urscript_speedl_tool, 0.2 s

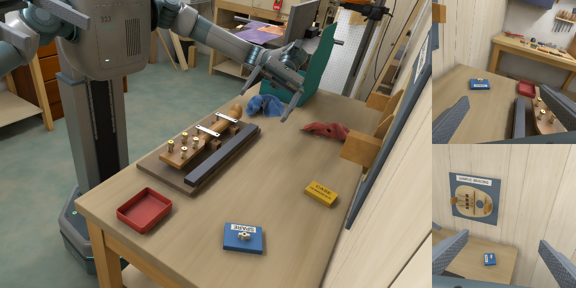R -257 154 531, 92 25 -30, -32 4 -95, 128. L 177 370 775, -44 32 -84, -87 -37 32, 128. Base. Camera 581, 6 56 83, 99 -10 0

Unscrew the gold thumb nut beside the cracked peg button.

speedl(in_tool([-0.003, 0.007, -0.002, 0.00, 0.00, 0.00]), a=5) # right
rq_move(0) # right
speedl(in_tool([0.002, 0.002, 0.006, 0.00, 0.00, 0.00]), a=5) # left
rq_move(0) # left
set_base([-0.096, -0.255, 0.00])
